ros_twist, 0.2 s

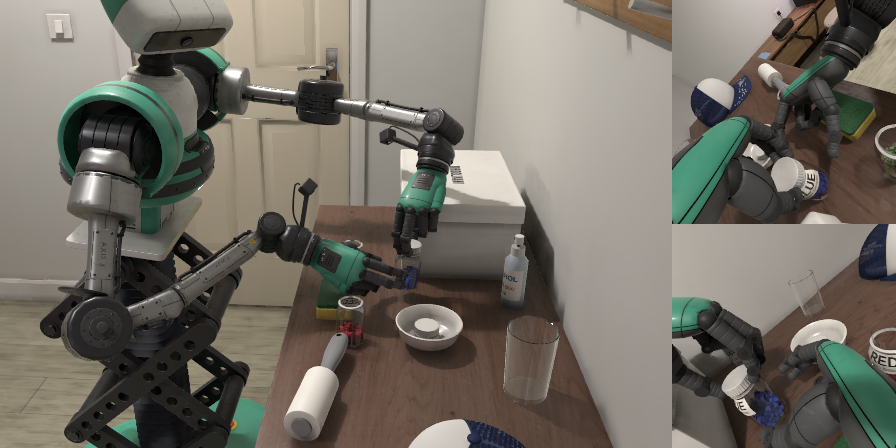R 491 -157 70, 74 50 -44, 56 -83 0, 65, tips 15 7 125, 24 87 126, 6 87 126, -10 41 66, -21 39 59. L 529 -131 108, -3 -3 -100, 35 93 -4, 32, tips 15 -23 124, 24 -69 125, 6 -71 125, -10 -43 56, -22 -42 51. Camera 487 -1212 639, -8 91 -41, 100 8 -1

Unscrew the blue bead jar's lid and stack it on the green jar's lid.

right_twist: {linear: {x: 0.007, y: 0.004, z: -0.010}, angular: {x: -0.04, y: 0.04, z: 0.03}}
right_gripper: {position: 0.065}
right_thumb: {thumb_x: 0.000, thumb_y: 0.000, thumb_z: 0.000}
right_index: {index_x: 0.000, index_y: 0.000, index_z: 0.000}
right_middle: {middle_x: 0.000, middle_y: 0.000, middle_z: 0.000}
right_ring: {ring_x: 0.000, ring_y: 0.000, ring_z: 0.000}
right_little: {little_x: 0.000, little_y: 0.000, little_z: 0.000}
left_twist: {linear: {x: 0.004, y: -0.001, z: -0.035}, angular: {x: 0.04, y: -0.08, z: -0.06}}
left_gripper: {position: 0.017}
left_thumb: {thumb_x: 0.000, thumb_y: 0.000, thumb_z: 0.000}
left_index: {index_x: 0.000, index_y: 0.000, index_z: 0.000}
left_middle: {middle_x: 0.000, middle_y: 0.000, middle_z: 0.000}
left_ring: {ring_x: 0.000, ring_y: 0.000, ring_z: 0.000}
left_little: {little_x: 0.000, little_y: 0.000, little_z: 0.000}
